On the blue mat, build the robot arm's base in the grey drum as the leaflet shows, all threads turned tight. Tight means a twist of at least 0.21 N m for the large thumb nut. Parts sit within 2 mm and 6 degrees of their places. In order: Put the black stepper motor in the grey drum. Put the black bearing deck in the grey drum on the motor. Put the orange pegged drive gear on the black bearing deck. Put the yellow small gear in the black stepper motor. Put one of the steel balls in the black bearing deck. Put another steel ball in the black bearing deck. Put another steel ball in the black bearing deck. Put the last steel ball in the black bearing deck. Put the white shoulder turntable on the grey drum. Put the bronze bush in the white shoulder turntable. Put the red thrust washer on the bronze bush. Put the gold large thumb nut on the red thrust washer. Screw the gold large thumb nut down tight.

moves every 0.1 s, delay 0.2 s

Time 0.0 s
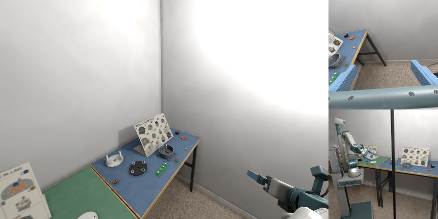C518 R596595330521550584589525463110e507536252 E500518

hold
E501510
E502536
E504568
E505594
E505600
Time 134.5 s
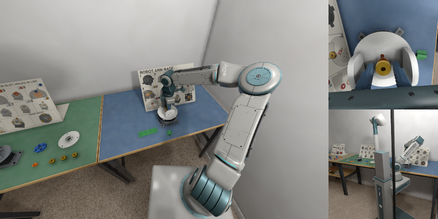C548 R504635374499600500537500407038e573550326 E502548

R500500499500442500500
R500501500500442500500
R500500500500442500500e511525512
R500500500500446500479
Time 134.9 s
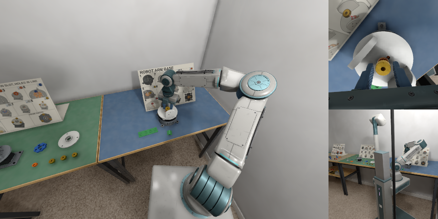C548 R504635374499600501595501468038e580560331 E502548

R500501500500466500500
hold
hold
R500500500500504500500
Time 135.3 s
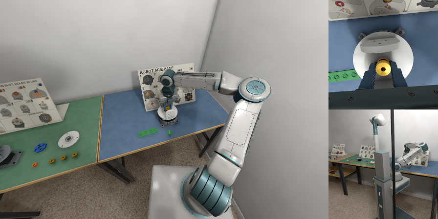C548 R504635374499600501595500530029e584569335 E502548

R500500500500523500500e498492497
R500500500500544500500
R500500500500554500500
R500500500500556500500e490478489
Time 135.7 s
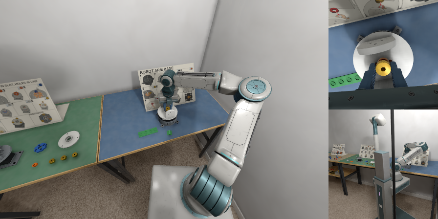C548 R504635374499600501600501507029e583568335 E502548

R500500500500556500500
R500500500500556500500
R500500500500556500500e485477488
R500500500500556500500
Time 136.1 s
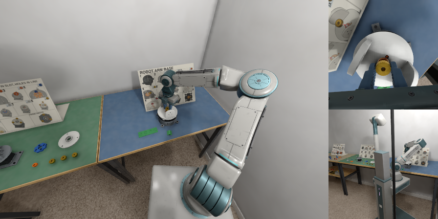C548 R504635374499600501573501431029e579558330 E502548

R500500500500556499500
R500500500500557499500e481480488
R500500500500556500500
R500500500500556500500
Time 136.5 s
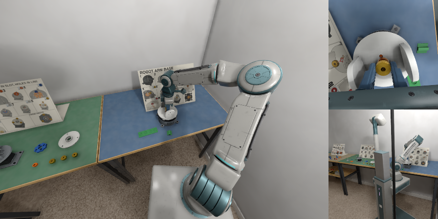C548 R504636374499600501498501400029e571548324 E502548

R500500500500556500500
R500500500500556500500e480486489
R500500500500556500500
R500500500500556500500
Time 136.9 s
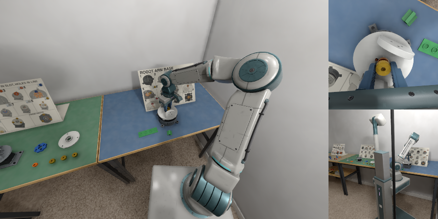C548 R504636374499600501424500435029e563540319 E502548

R500500500500556500500
R500500500500557500500e482492492
R500500500500557500500
R500499500500556500500
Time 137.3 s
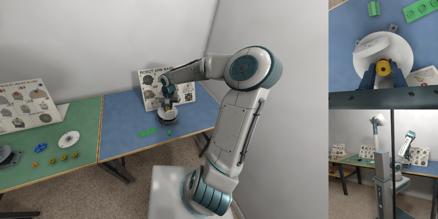C548 R504636374499600501401499512029e554535314 E502548

R500499500500556500500
R500499500500557500500e487495494
R500499500500558500500
R501499501500554500500
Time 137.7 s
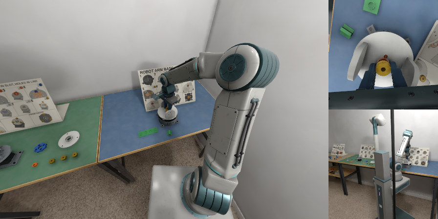C548 R504636374499600501442499581029e546532311 E502548

R500499500500534500500
hold
hold
R501500500500501500500
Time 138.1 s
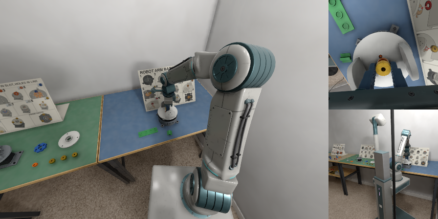C548 R504636374499600501499499600029e542531309 E502548

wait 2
R501500500500513500500
R501500500500522500500
R500500500500517500500
hold
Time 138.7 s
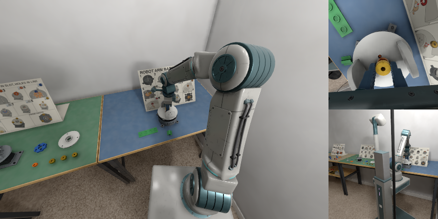C548 R504636374499600501511499599030e541530309 E502548

hold
R500500500500500500510
R500500500500500500509
hold
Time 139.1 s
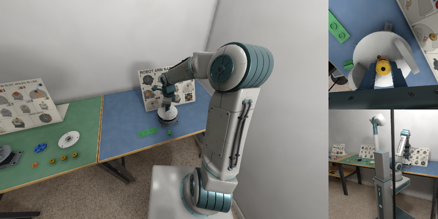C548 R504636374499600501520499598029e540530309 E502548

hold
R500498500
R500489500
R500478500
R500468500
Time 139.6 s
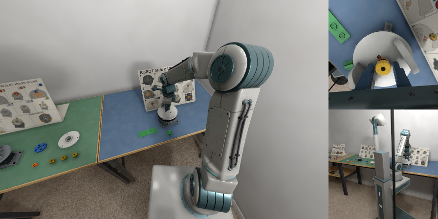C548 R504636374499600501520499598038e540530309 E502548

R500462499
R502461494
R504464487
R508469474
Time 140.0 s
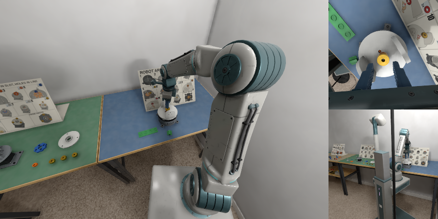C548 R504623374499600501520499598038e540527302 E502548

R512475462
R513481461
R511486469
R506493483
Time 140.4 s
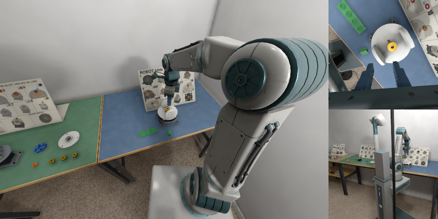C548 R508610363499600501520499598038e538522286 E502548

hold
R500500500
hold
hold
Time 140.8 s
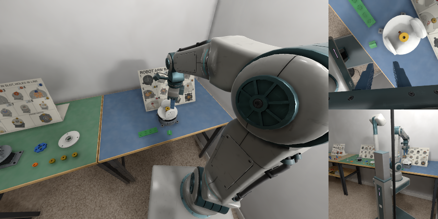C548 R511606355500600501520499598038e536520275 E502548

hold
hold
hold
hold
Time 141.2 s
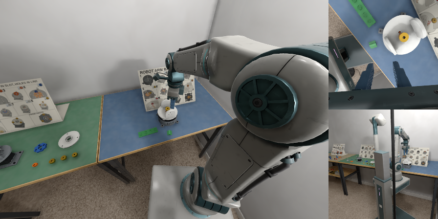C548 R510606355500600501520499598038e536520276 E502548

hold
hold
hold
hold
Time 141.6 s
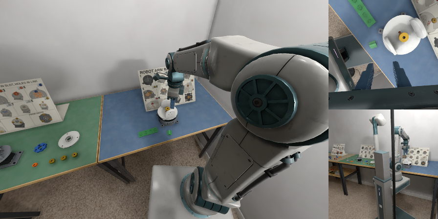C548 R510606355500600501520499598038e536520276 E502548

done
